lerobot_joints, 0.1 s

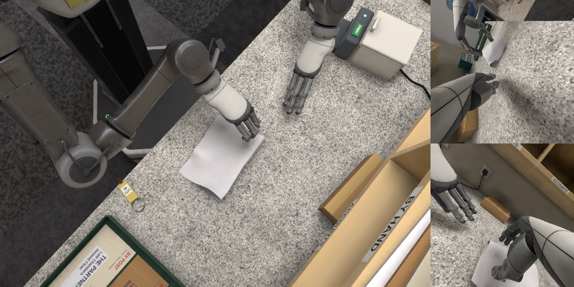R joints 31 21 -76 117 -18 -99 83, 498 4 80, 26 -2 -97, 97 -2 26, 56, tips 13 15 134, 24 87 135, 7 87 136, -11 88 131. L joints 61 67 -108 108 1 -7 27, 567 234 37, 45 7 -89, -3 100 6, 38, tips 31 -105 101, 28 -152 108, 5 -165 110, -19 -157 105. Torso joints 850. Camera 623 -233 953, -15 17 -97, 75 66 -1
{"right_j1.pos": 31.4, "right_j2.pos": 21.0, "right_j3.pos": -76.3, "right_j4.pos": 117.2, "right_j5.pos": -17.6, "right_j6.pos": -98.7, "right_j7.pos": 83.5, "right_grip.pos": 54, "right_thumb_x.pos": 12.7, "right_thumb_y.pos": 14.8, "right_thumb_z.pos": 133.9, "right_index_x.pos": 24.5, "right_index_y.pos": 87.2, "right_index_z.pos": 135.4, "right_middle_x.pos": 6.5, "right_middle_y.pos": 87.2, "right_middle_z.pos": 135.6, "right_ring_x.pos": -11.2, "right_ring_y.pos": 87.6, "right_ring_z.pos": 131.1, "left_j1.pos": 61.5, "left_j2.pos": 67.5, "left_j3.pos": -108.0, "left_j4.pos": 108.0, "left_j5.pos": 1.4, "left_j6.pos": -7.2, "left_j7.pos": 27.3, "left_grip.pos": 36, "left_thumb_x.pos": 30.5, "left_thumb_y.pos": -104.9, "left_thumb_z.pos": 100.7, "left_index_x.pos": 28.3, "left_index_y.pos": -152.2, "left_index_z.pos": 108.2, "left_middle_x.pos": 4.9, "left_middle_y.pos": -165.5, "left_middle_z.pos": 110.0, "left_ring_x.pos": -19.0, "left_ring_y.pos": -156.7, "left_ring_z.pos": 105.1, "t1.pos": 850.1}

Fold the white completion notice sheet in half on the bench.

{"right_j1.pos": 30.8, "right_j2.pos": 17.0, "right_j3.pos": -77.8, "right_j4.pos": 111.1, "right_j5.pos": -22.8, "right_j6.pos": -100.4, "right_j7.pos": 88.1, "right_grip.pos": 55, "right_thumb_x.pos": 12.5, "right_thumb_y.pos": 14.6, "right_thumb_z.pos": 133.8, "right_index_x.pos": 24.5, "right_index_y.pos": 86.9, "right_index_z.pos": 135.4, "right_middle_x.pos": 6.5, "right_middle_y.pos": 87.4, "right_middle_z.pos": 135.6, "right_ring_x.pos": -11.3, "right_ring_y.pos": 87.8, "right_ring_z.pos": 131.1, "left_j1.pos": 61.0, "left_j2.pos": 67.5, "left_j3.pos": -107.7, "left_j4.pos": 107.6, "left_j5.pos": 1.2, "left_j6.pos": -6.8, "left_j7.pos": 27.1, "left_grip.pos": 37, "left_thumb_x.pos": 30.2, "left_thumb_y.pos": -104.9, "left_thumb_z.pos": 100.7, "left_index_x.pos": 29.2, "left_index_y.pos": -155.0, "left_index_z.pos": 104.7, "left_middle_x.pos": 5.2, "left_middle_y.pos": -165.9, "left_middle_z.pos": 110.2, "left_ring_x.pos": -19.1, "left_ring_y.pos": -156.7, "left_ring_z.pos": 105.2, "t1.pos": 851.8}
